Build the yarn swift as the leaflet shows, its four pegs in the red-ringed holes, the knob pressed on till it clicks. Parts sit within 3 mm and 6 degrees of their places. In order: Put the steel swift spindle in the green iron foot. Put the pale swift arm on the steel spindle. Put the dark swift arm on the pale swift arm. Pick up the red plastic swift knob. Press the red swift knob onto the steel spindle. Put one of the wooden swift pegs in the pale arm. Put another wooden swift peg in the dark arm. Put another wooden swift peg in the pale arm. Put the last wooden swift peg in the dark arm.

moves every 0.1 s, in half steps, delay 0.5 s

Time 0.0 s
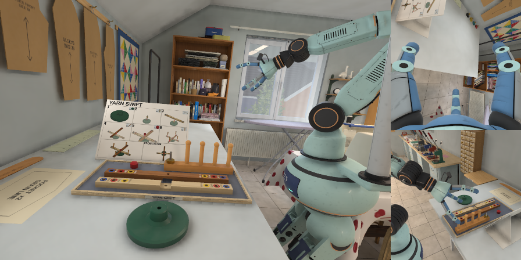C513 R560488489429554545524458588142t500418647i571541647m429541647e671438407

hold
B501502500
B505509500
B509517500
B513525500
B515529500
B516530500
B515528500
B512523500
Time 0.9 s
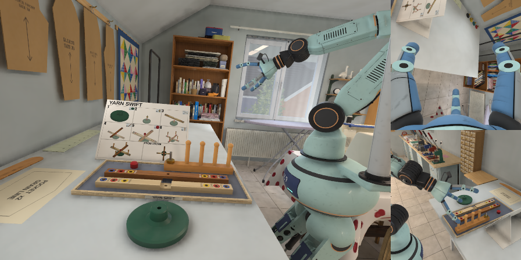C513 R560488487429554545524458588142t500418647i571541647m429541647e670438405

B508517500
B504508499
hold
hold
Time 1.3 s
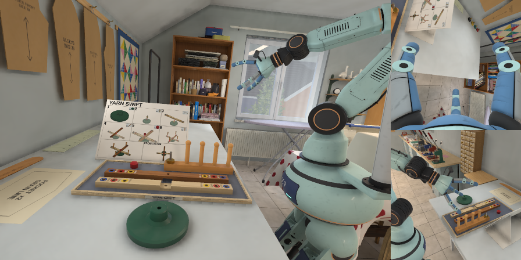C513 R551488475429554545524458588142t500418647i571541647m429541647e663438394

hold
hold
hold
hold
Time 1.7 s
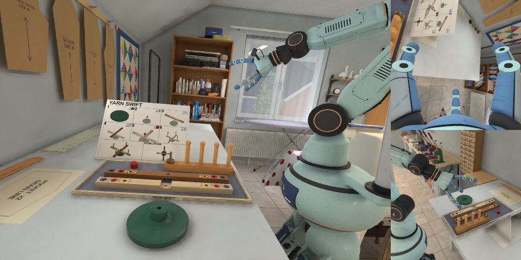C513 R548488468429554545524458587142t500418647i571541647m429541647e659438387

hold
R484516494498498494500t500508500i493496500m507496500
R465534484495494487500t500512500i490494500m510494500
R448550479494490481500t500511500i490494500m510494500
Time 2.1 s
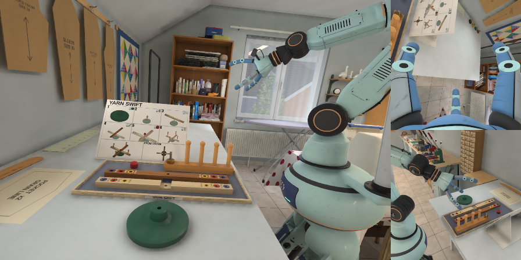C513 R548488469429554545524458588142t500418647i571541647m429541647e659438387

R436560473492488475500t500508499i491495499m509495499
R430568469491488473500t500506500i491495500m509495500
R429570467491488473500t500505500i490495500m510495500
R429572465491488473500t500506500i490494500m510494500
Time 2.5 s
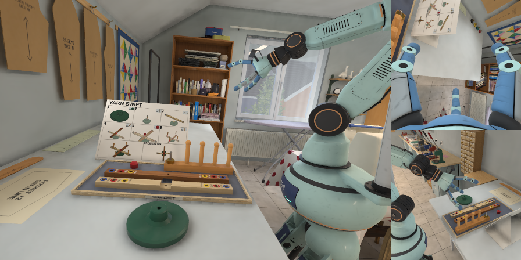C513 R546491468430557544521458588138t500423647i567538647m433538647e659437389

R427572466492488475500t500507500i490494500m510494500
R429572467495486487500t500508500i490494500m510494500
R431572466499486498500t500508500i490494500m510494500
R432572468500486504500t500508500i490494500m510494500
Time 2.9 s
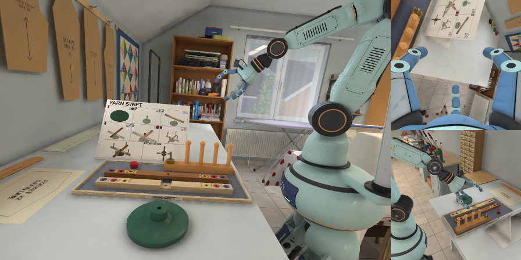C513 R532504463439571534507461592112t500434647i555532647m445532647e648429407

R431572466500484504500t500509500i490494500m510494500
R431572466496486495500t500509500i495497500m505497500
R432570468492486486500t500511500i496498500m504498500
R434566474490488476500t500512500
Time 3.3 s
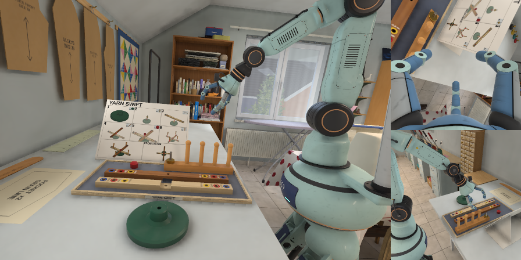C513 R517520456447581526493466594088t500443647i543525647m457525647e624425419

R440558478491490469500t500506499i489494497m511494497
R444552476490492467500t500504500i499499500m501499500
R449548476490492467500t500508498i491495497m509495497
R449546478490492467500t500502500i504502501m496502501
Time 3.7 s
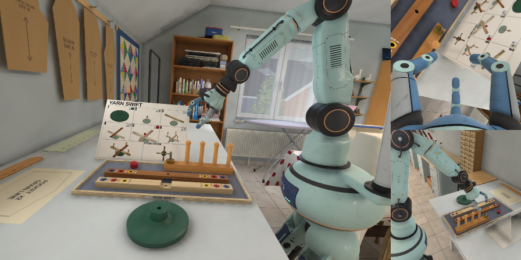C513 R502536449447583519483467593067t500453647i533519647m467519647e603427424

R453546481490492467500
R458550483492494466500
R466552486493494468500
R477548492495496478500
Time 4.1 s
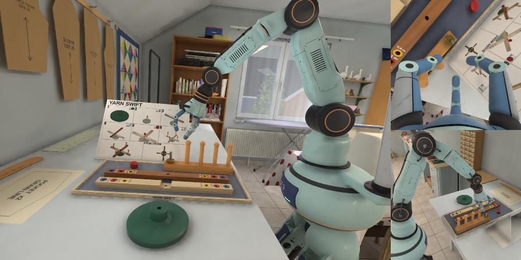C513 R489549443466594510470480593052t500462646i528516646m472516646e581435427

R490540496497498488500
R497524499499500494500
hold
hold
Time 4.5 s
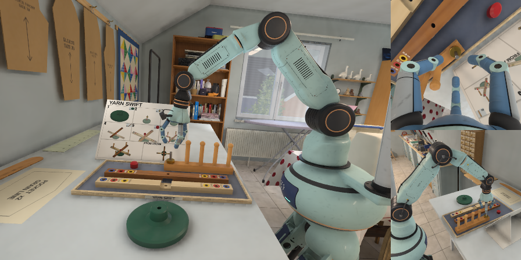C513 R480560439491600502462495592055t500464646i530517646m470517646e561449428

hold
R502516506t500504500i496498500m504498500
R504532509
R501540508t500504500i496498500m504498500
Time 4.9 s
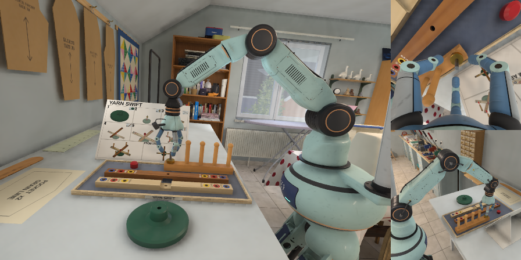C513 R478567438500600500460500592055t500464646i531518646m469518646e552459429

R501542506t500504500i496498500m504498500
R502536504t500504500i496498500m504498500
R503526501t500504500i496498500m504498500
R500512500t500504500i496498500m504498500
R500504500t500504500i496498500m504497500
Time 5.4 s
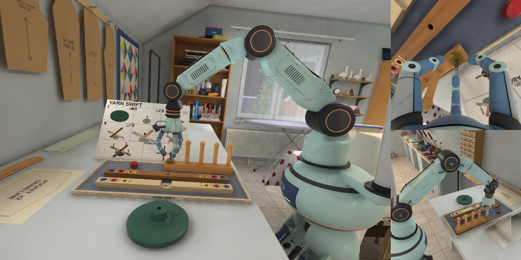C513 R479570439500600500461500592050t500467646i529516647m471516646e551460429

Rt500504500i496498500m500499500
Rt500499500i496498500m499500500
Rt500498500i496498500
Ri496497500
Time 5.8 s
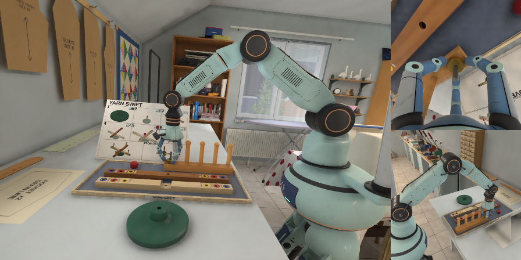C513 R479578440500600500461500592040t500472646i524514646m476514646e548463430

Rt500503499i497498499m504497498
Rt500510497i489494495m513493495
Rt500516494i482489490m520488490
Rt500517493i480488489m522486488
R502498499m519485489
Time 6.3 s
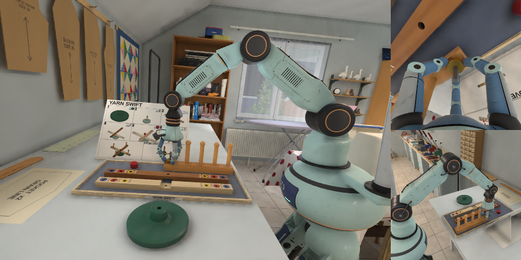C513 R479578440499600500461500592037t500473646i521513646m476514647e548463430

R502478499m517484489
R501452497i482489490m516483489
R502422495m513485491
R502412484
R501430452500492500500
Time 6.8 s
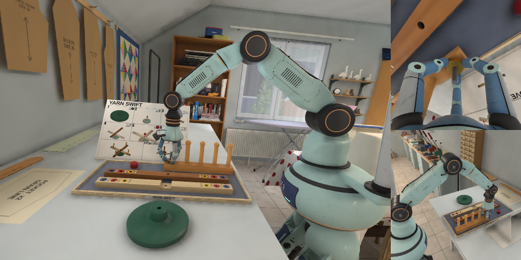C513 R479578441500600500461500592031t500475646i518511645m481515646e548463430

R502460419500482500500i485489491
R503484401500480500500
R503496394500480500500
R505500395499480498500
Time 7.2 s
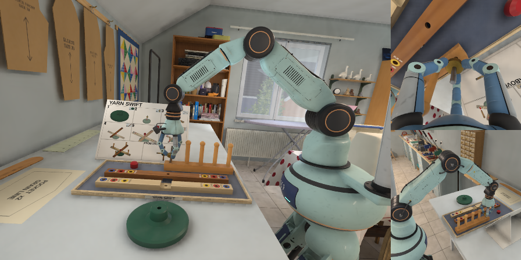C513 R479569440500600500461500592029t500474646i517511645m482512645e552459430

R505502395499480498500t500518492i486488491m514486491
R503502394498478501500
R503502394498478501500
R505500394498480501500
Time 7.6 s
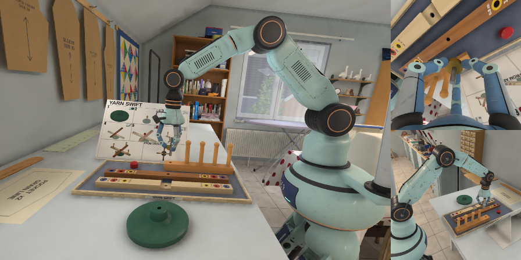C513 R479558425499600500451499587029t500474646i516511645m482512645e556454422

R505500394500480500500
R505500394500480500500i487487491m513485491
R505502395498480501500
R505506400498480501500
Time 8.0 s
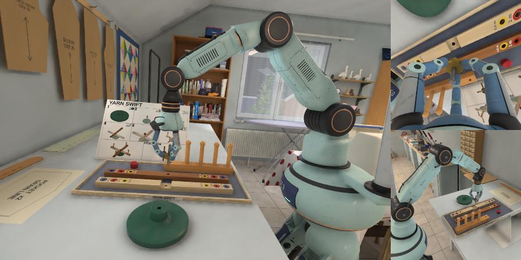C513 R480559402500600500438499579029t500474646i516511645m482512645e556454413

R503512410498480501500
R502524438
R502532473500496500500
R499522494i488488493m512485492
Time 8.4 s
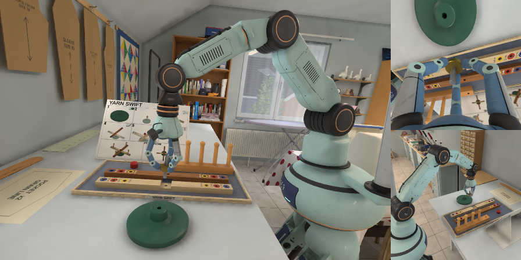C513 R480559379499600501427499568029t500474646i517510645m482512645e555458402

hold
hold
hold
hold
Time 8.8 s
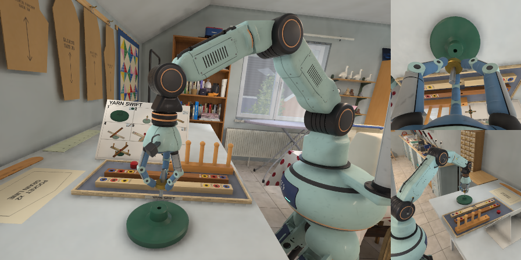C513 R481562360499600500419499559029t500474646i517510645m481511645e553463393

R495506498500500496500
R490512496502500490500
R492510497503500492500i489487492
hold
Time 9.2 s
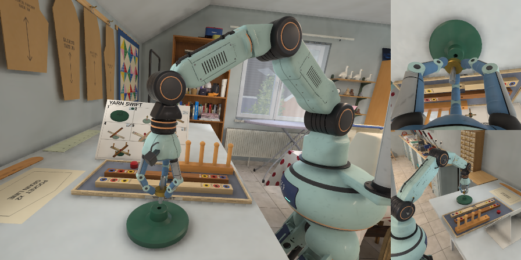C513 R481565359499600500419499558029t500474646i516510645m481511645e552465392

hold
hold
R500500500i489487493m511486493
R500504500
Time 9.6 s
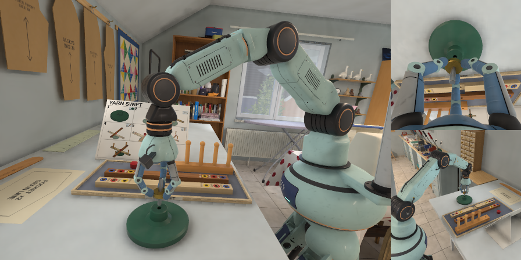C513 R480567359503600501419502558029t500474646i516510645m481511645e550468391

R501506502
R501506502
R500504500
R500504500t500520491i490487493m510485493
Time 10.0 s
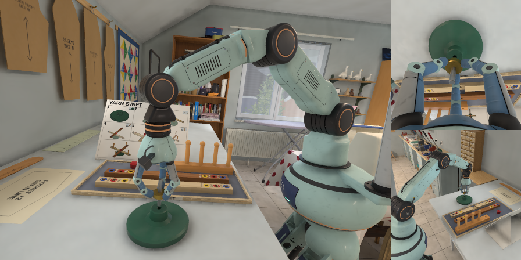C513 R480567359504600502419502558029t500473646i517509645m481511645e550469391

R500506500
R500508500
R500510500
R500510500
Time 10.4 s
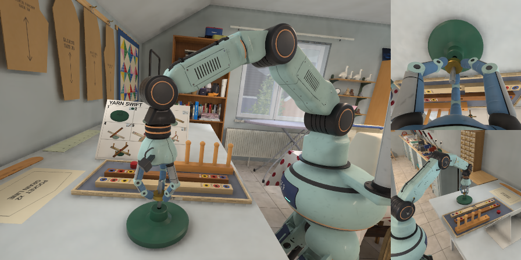C513 R480568359504600502419502558029t500473646i517509645m481511645e550470391

R502510499
R502512499
R500512500
R500510500
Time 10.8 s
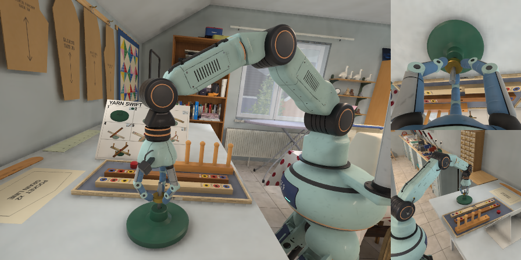C513 R480569359504600502419502558029t500474646i517509645m481510645e549470391

R500508500i491486493m510486493
R500510500
R500510500
R500508500
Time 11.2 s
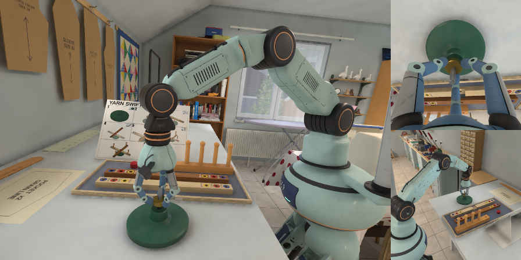C513 R480572359504600502419502558029t500474646i517509645m481510645e549471390

R501506502
Rm509485494
hold
hold
